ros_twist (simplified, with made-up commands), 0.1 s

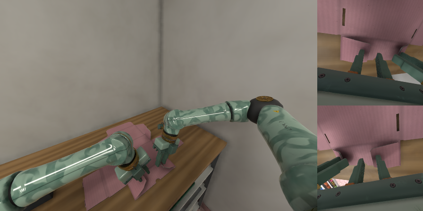R 447 -201 46, -6 33 -94, 16 -93 -34, 28. L 433 -112 45, 4 -33 -94, 16 -93 33, 28. Base. Camera 176 -43 484, 79 -42 -44, -47 -88 0

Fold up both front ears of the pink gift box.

right_twist: {linear: {x: -0.003, y: 0.005, z: -0.049}, angular: {x: 0.18, y: 0.00, z: 0.01}}
right_gripper: {position: 0.028}
left_twist: {linear: {x: 0.001, y: -0.008, z: -0.052}, angular: {x: -0.13, y: -0.02, z: 0.00}}
left_gripper: {position: 0.028}
cmd_vel: {linear: {x: 0.000, y: 0.000}, angular: {z: 0.00}}
